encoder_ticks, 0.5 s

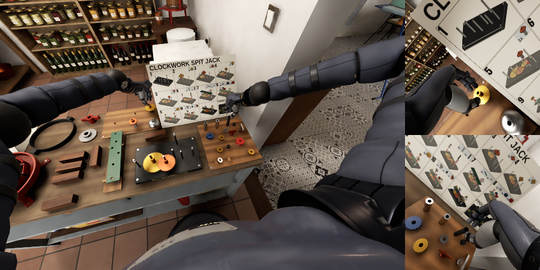R joints -58 126 30 115 43 -33 81, 534 -281 922, 3 0 -100, 99 13 3, 18, tips 15 30 124, 24 64 125, 6 64 125, -10 40 66, -22 39 59. L joints 91 18 -112 57 85 -36 28, 736 93 921, 3 -1 -100, -94 35 -3, 20, tips 15 -30 124, 24 -65 125, 6 -64 126, -10 -41 66, -22 -39 59. Torso joints 708. Base. Camera 120 -20 1409, 55 -16 -82, -28 -96 0
1383,3476,2394,3357,2538,1673,2972,18,15,30,124,24,64,125,6,64,125,-10,40,66,-22,39,59,3080,2254,771,2702,3016,1644,2363,20,15,-30,124,24,-65,125,6,-64,126,-10,-41,66,-22,-39,59,708,0,0,2048

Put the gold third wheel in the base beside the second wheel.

1383,3477,2393,3356,2539,1674,2971,18,15,30,124,23,63,125,6,64,125,-10,40,66,-21,39,59,3041,2226,810,2610,3077,1643,2236,19,15,-29,124,24,-65,125,6,-64,126,-10,-41,66,-21,-39,58,708,0,0,2048
